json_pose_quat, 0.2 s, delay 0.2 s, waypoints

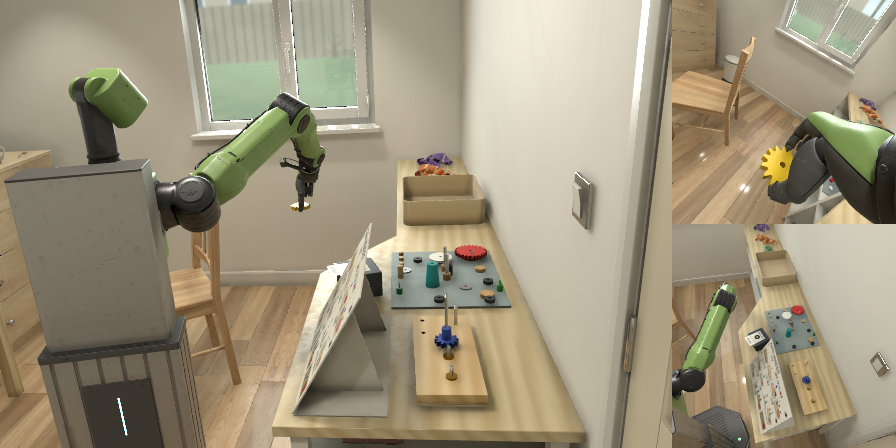R 615 -423 198, 1 15 -99, 100 -5 0, 30, tips 15 17 124, 15 79 125, 6 45 62, -10 43 55. Base. Camera -1175 -351 737, 94 -10 -32, -12 -99 -6
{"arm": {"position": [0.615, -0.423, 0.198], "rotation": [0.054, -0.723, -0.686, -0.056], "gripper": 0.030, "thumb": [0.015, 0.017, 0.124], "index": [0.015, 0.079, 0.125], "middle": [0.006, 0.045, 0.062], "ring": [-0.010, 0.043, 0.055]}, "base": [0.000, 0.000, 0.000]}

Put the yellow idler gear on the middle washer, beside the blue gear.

{"arm": {"position": [0.613, -0.423, 0.199], "rotation": [0.053, -0.724, -0.686, -0.058], "gripper": 0.016, "thumb": [0.018, 0.036, 0.120], "index": [0.017, 0.059, 0.121], "ring": [-0.010, 0.042, 0.056]}, "base": [0.009, -0.001, -0.179]}
